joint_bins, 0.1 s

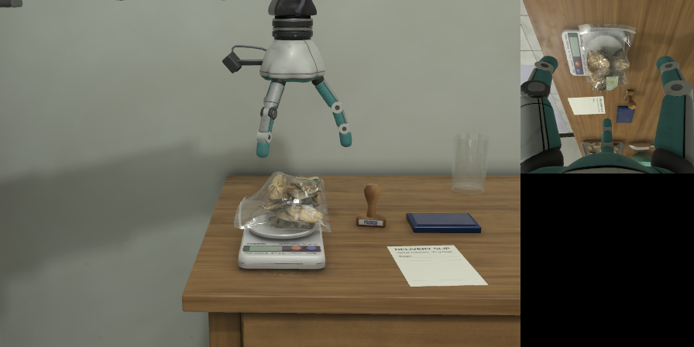R joints -59 124 115 0 -90 -47, 403 579 919, -1 0 -100, -27 96 0, 142, tips 0 -82 146, 71 41 147, -71 41 146. Torso joints 686. Camera 1088 -107 1117, -72 65 -25, 67 74 -1

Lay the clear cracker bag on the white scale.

done
